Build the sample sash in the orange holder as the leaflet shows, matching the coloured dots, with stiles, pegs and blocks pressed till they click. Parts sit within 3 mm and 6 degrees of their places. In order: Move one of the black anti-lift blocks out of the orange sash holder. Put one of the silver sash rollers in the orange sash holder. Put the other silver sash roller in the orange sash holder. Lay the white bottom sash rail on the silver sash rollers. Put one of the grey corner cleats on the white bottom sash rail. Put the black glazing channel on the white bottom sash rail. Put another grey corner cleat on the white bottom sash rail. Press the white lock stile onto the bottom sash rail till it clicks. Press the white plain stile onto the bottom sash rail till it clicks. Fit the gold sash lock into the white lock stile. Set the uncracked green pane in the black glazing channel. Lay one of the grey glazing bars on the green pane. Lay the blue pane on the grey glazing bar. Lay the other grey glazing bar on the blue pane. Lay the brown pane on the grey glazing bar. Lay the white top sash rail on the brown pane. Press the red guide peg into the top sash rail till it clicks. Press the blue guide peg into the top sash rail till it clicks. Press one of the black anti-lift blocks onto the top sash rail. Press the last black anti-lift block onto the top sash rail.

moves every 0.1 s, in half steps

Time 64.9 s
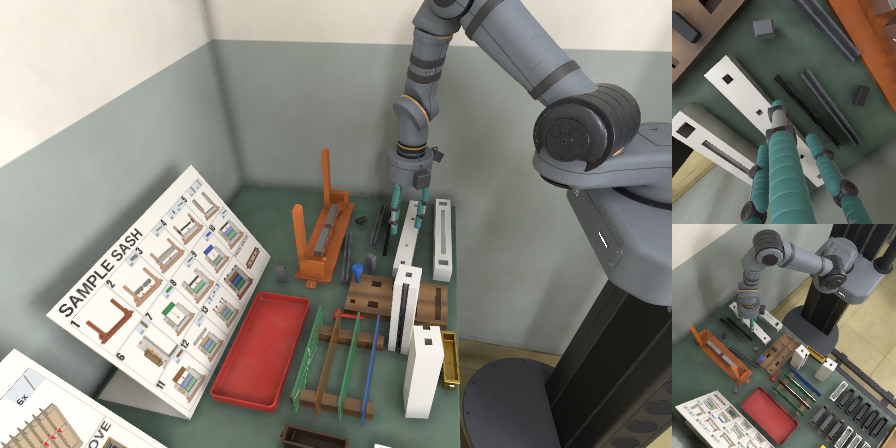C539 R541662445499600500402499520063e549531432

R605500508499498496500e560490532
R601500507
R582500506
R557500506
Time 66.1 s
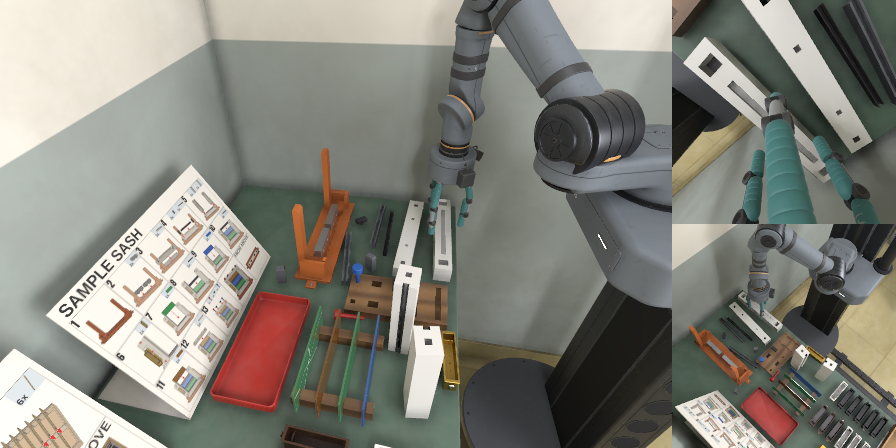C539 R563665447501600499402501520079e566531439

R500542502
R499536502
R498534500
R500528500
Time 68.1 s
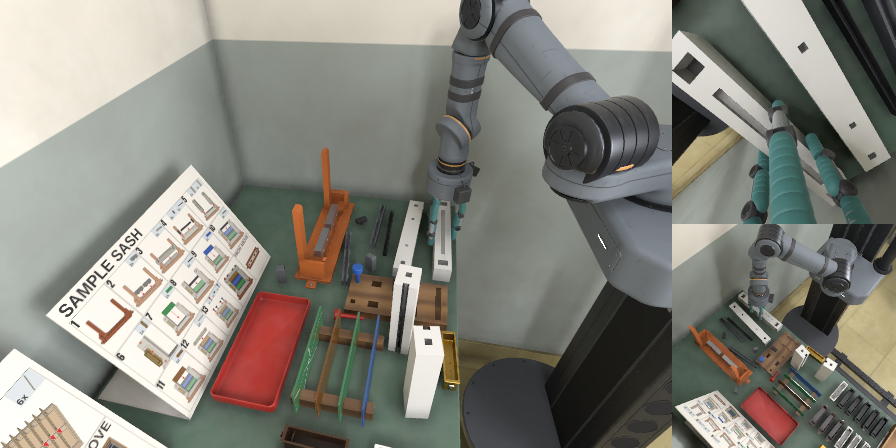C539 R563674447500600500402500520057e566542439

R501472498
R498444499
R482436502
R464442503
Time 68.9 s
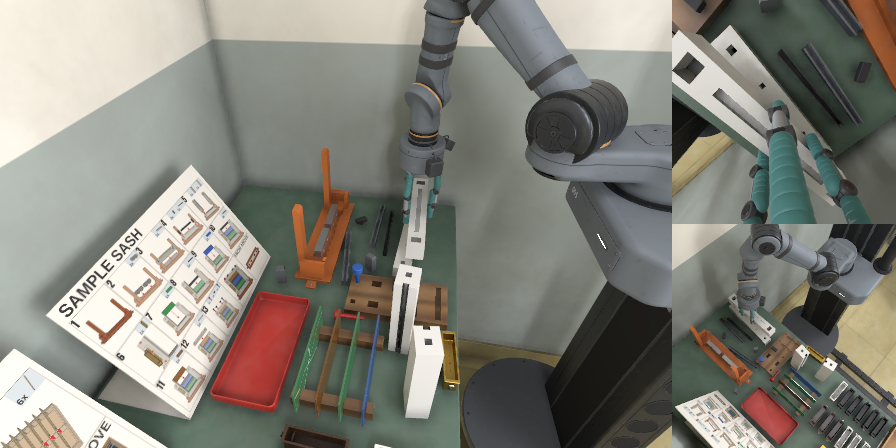C539 R543656449501600500402501520057e554526437

R393472509
R391476509
R393486509500502502500
R393496509
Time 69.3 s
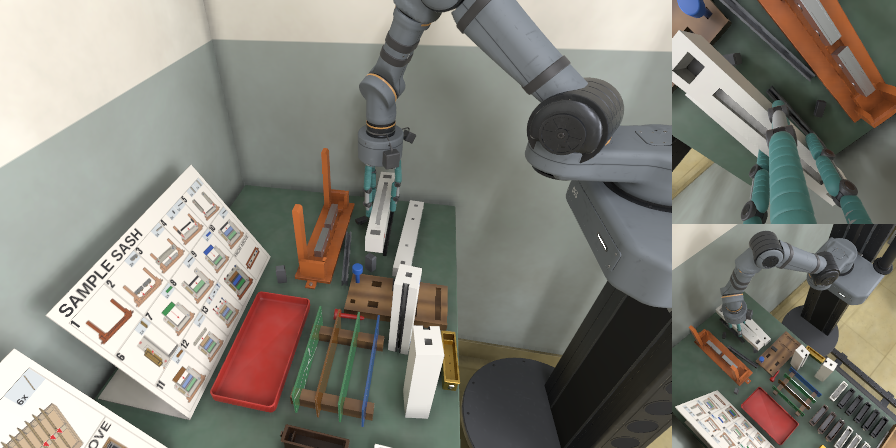C539 R521653451502600499402502521057e545528431

R393502509500500502500
R391506509
R395508508
R403508506
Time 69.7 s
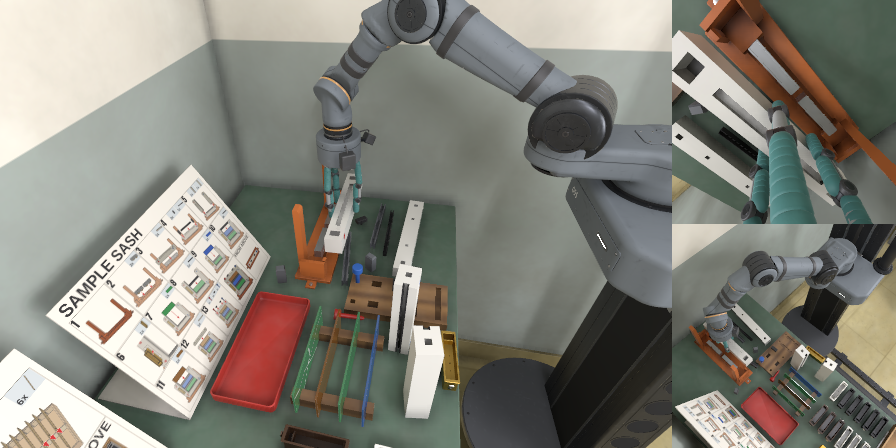C539 R498654453502600500402502521057e534538429

R427514506
R456522505
R478520503
hold
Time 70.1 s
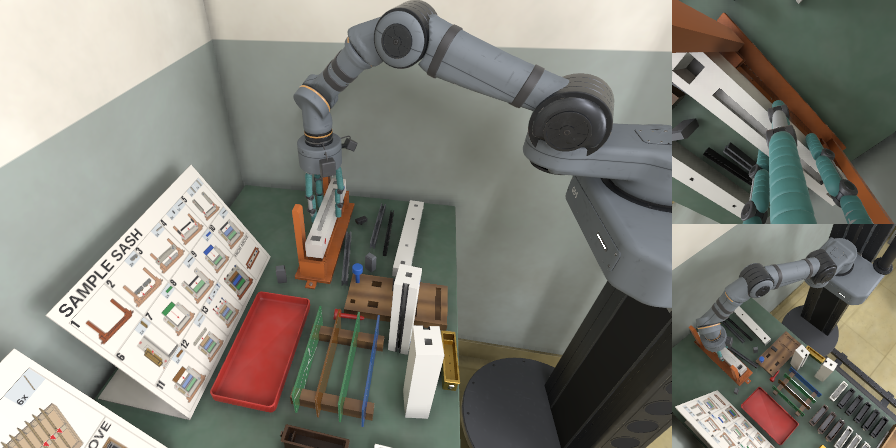C539 R489658453501600500402501521057e529548430

hold
hold
hold
hold
R497502503
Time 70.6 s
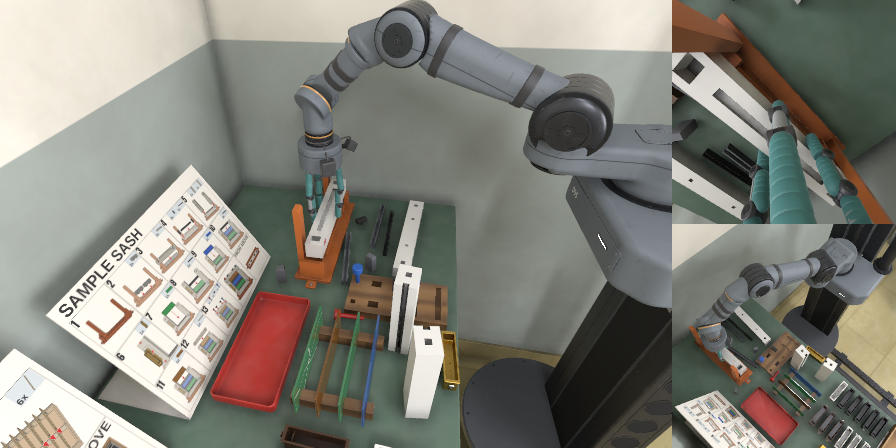C539 R489658454501600500402501521057e529548430

R495506505500502500500
R495508503
R497508503
R498508500
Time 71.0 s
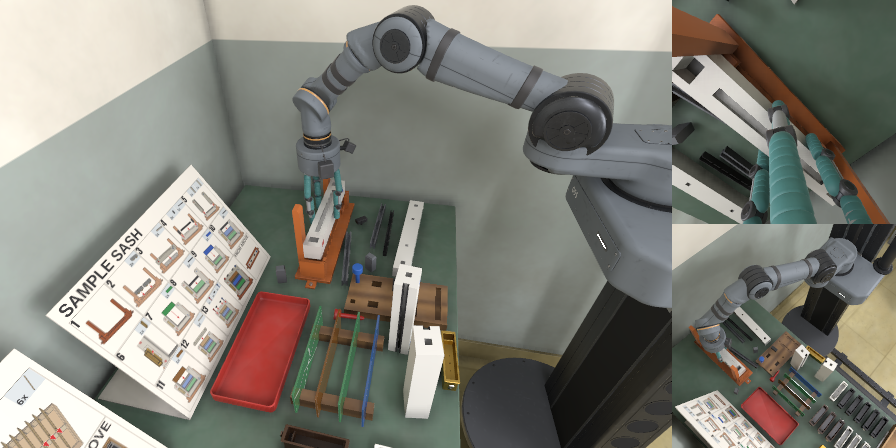C539 R488660454501600500402501522057e528550430

R500506500
R500504500
hold
hold
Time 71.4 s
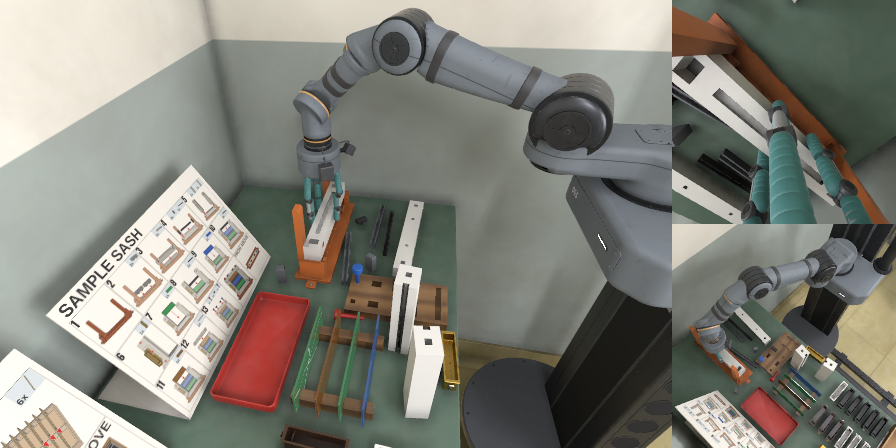C539 R488661454501600500402501522057e528551431

hold
R500508500
R500520500
R500526500
R500522500
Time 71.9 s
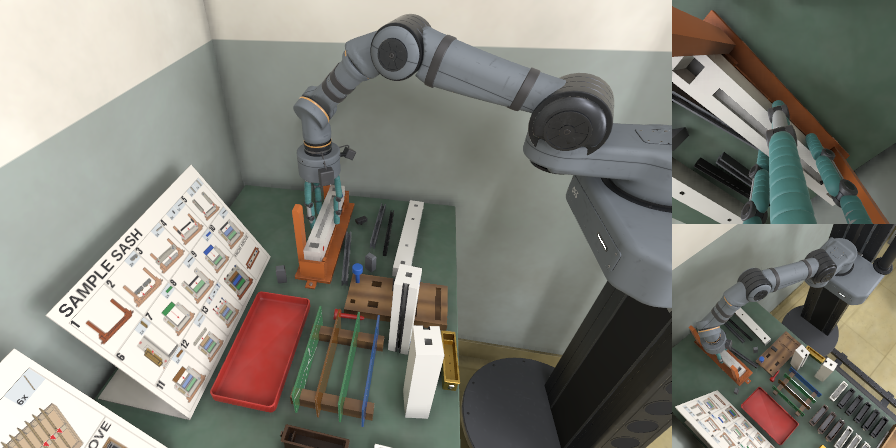C539 R488665454501600500402501522057e527554431

R500516500
R500512500
hold
hold
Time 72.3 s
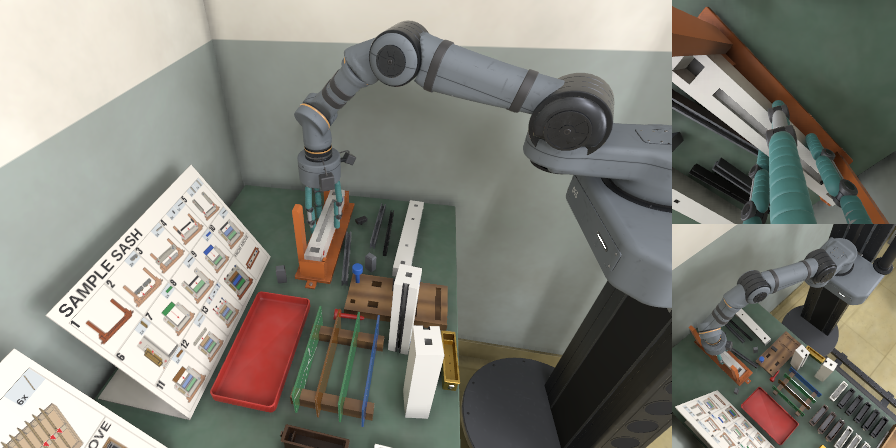C539 R488668454501600500402501522057e527556431

hold
R500500500
R500502500500500500512
hold
hold
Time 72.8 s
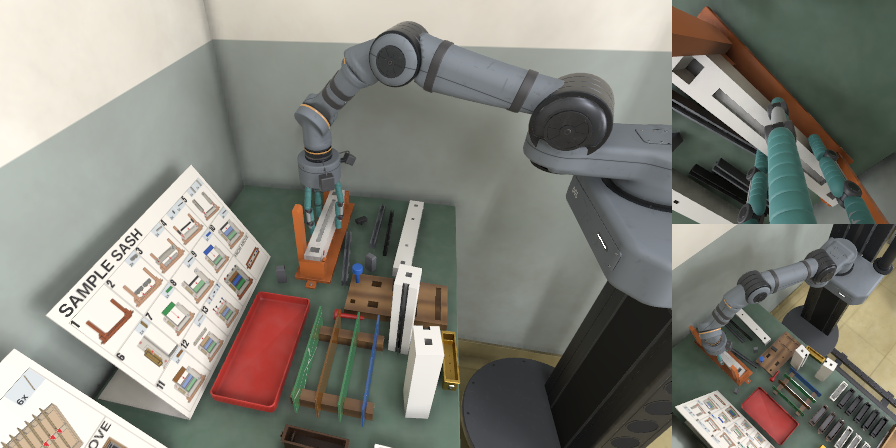C539 R488668454501600500402501522069e527556431

hold
hold
hold
R500474500
R502450500
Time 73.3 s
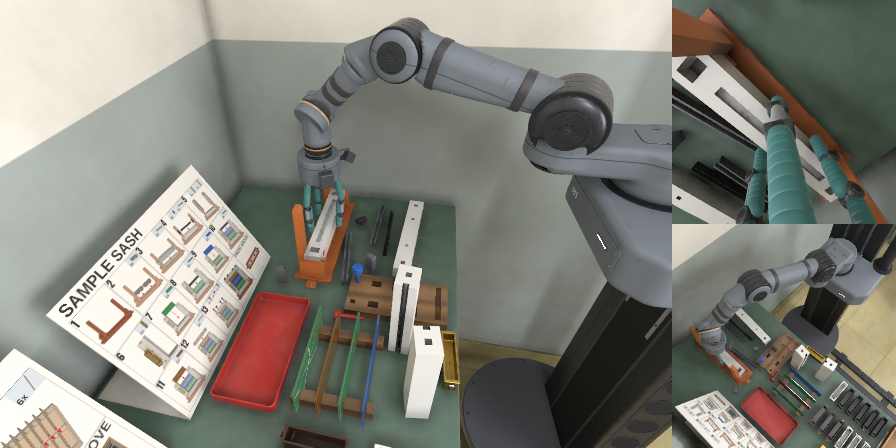C539 R488665454501600500402500522069e527555431

R508438492500504500500
R516446482498508499500
R534468463500518498500
R552490444500528498472
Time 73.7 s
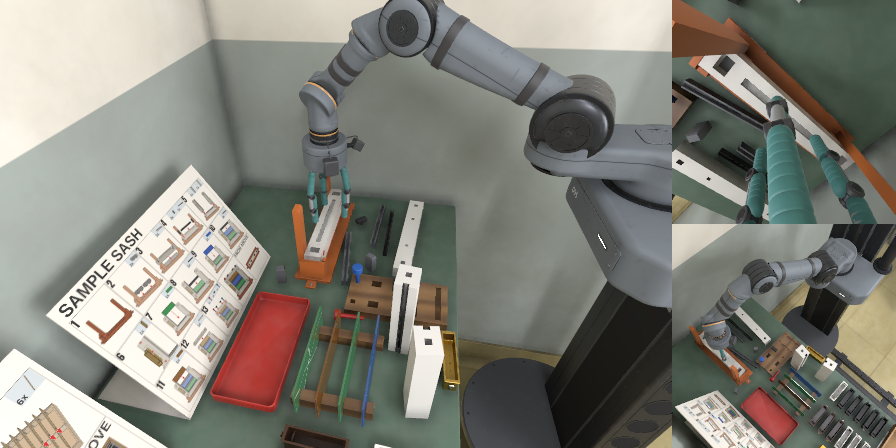C539 R493656449501600500405501531069e530543427

R561504433500532500500
R563508432500534500500
R566512434500534498500
R564514434499532496500
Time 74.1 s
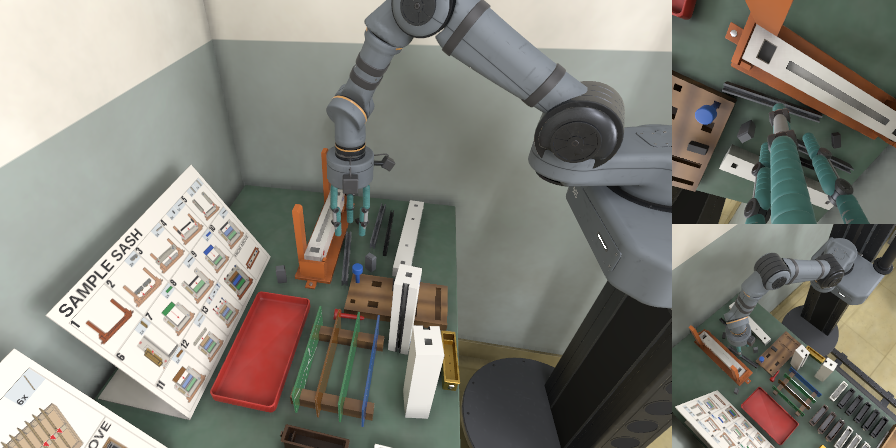C539 R507657434500600500416500554045e534534419

R562514437500532498500
R559512440500530498500
R547510451500524498500
R534508464500518498500
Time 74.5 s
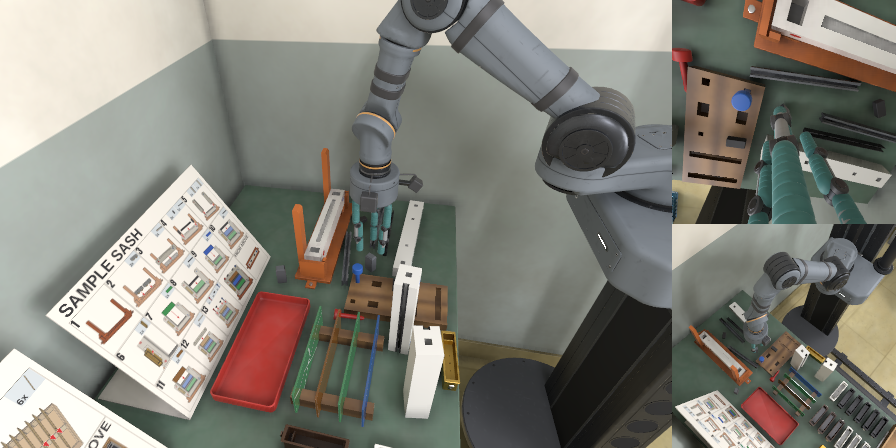C539 R518660422500600500429500570041e536530412

R518504483
R505502495
hold
R500500500
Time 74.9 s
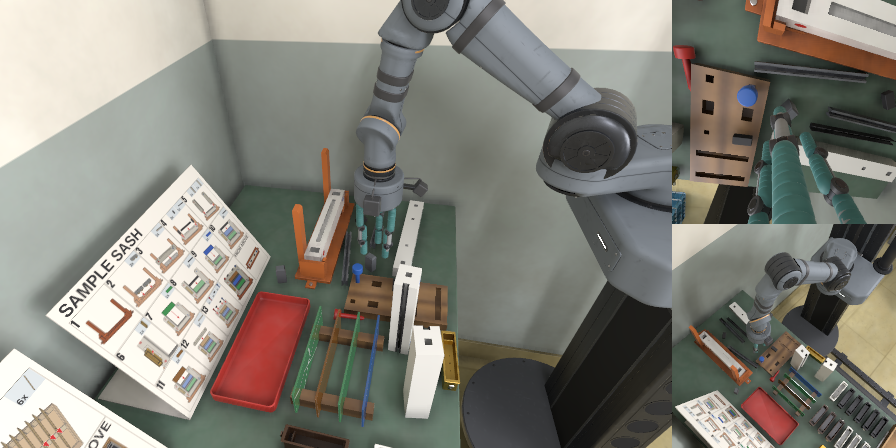C539 R520660421501600500430500572041e536530411

R500502500
R500520500
R498538500
R500544500498500499500
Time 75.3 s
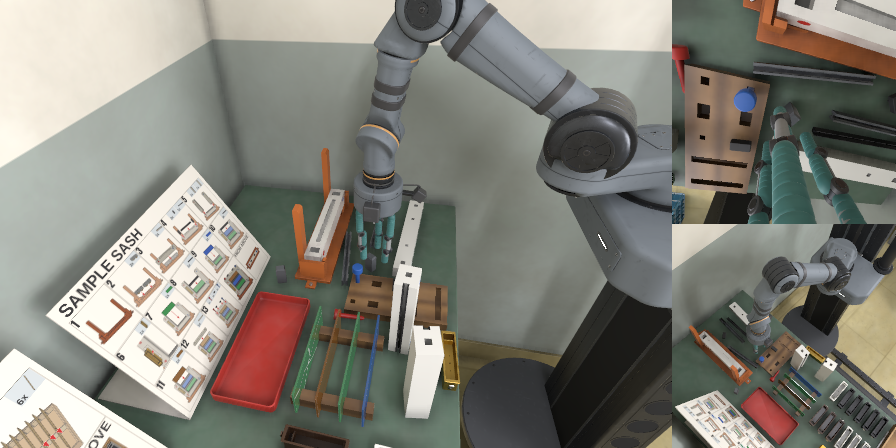C539 R520665421501600500430501572041e534533412

R500540500
R500534502
R500528500
R500516500
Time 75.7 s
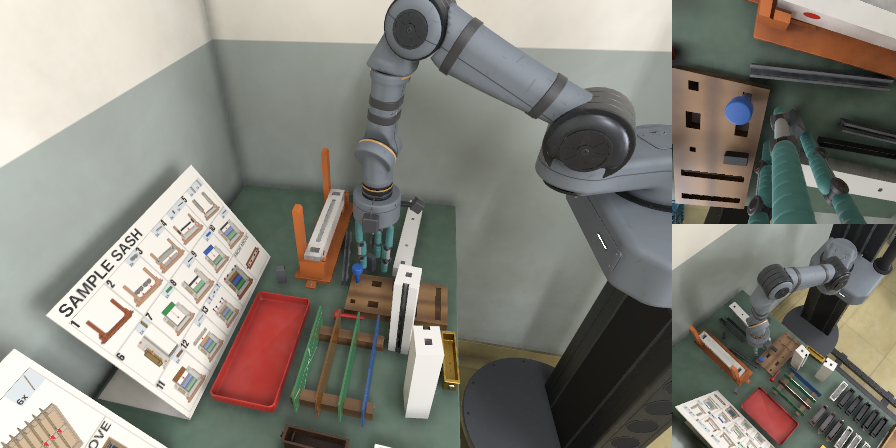C539 R520672421502600499430502572041e531540414

hold
R500500500
R500500500500500500475
hold
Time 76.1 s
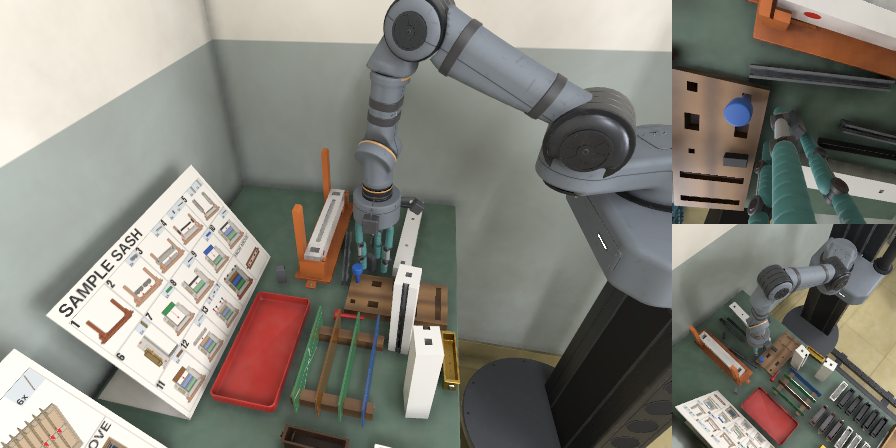C539 R520672421501600499430502572039e531541414

hold
hold
hold
hold
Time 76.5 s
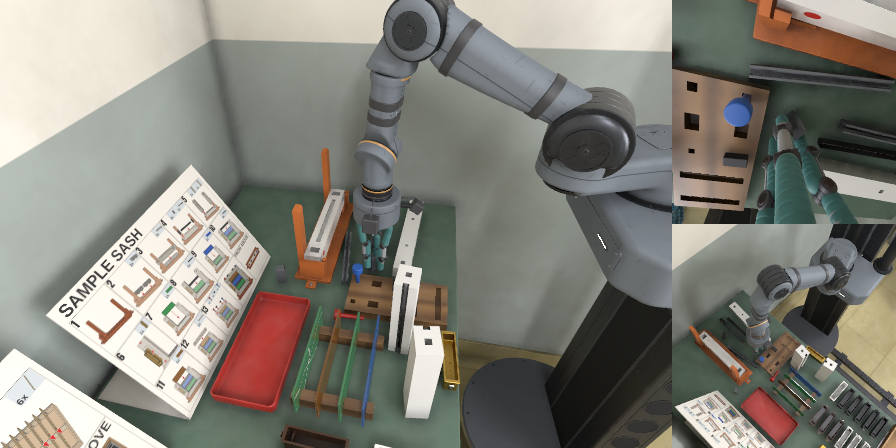C539 R520673421501600499430502572020e531541414

hold
hold
R500474500500500500507
R500448500
R492436500500494500500
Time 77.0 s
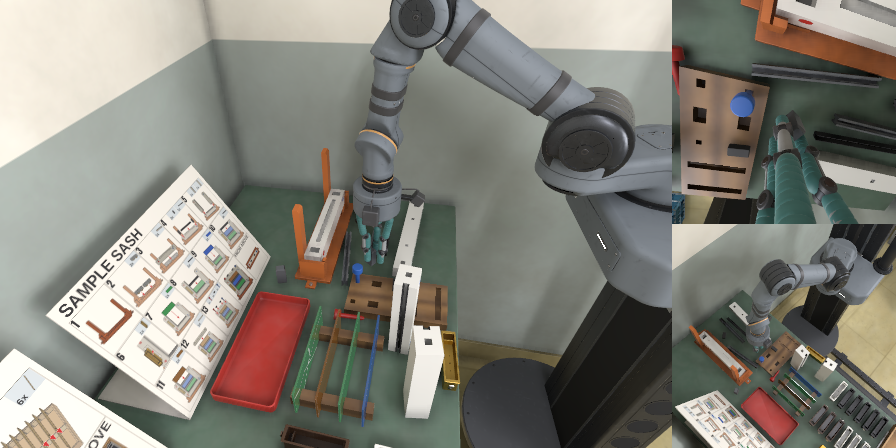C539 R519665421501600499430501571020e533536413

R482440501500488500500
R462452505500480500500
R444464508500470500500
R434474506500466500500
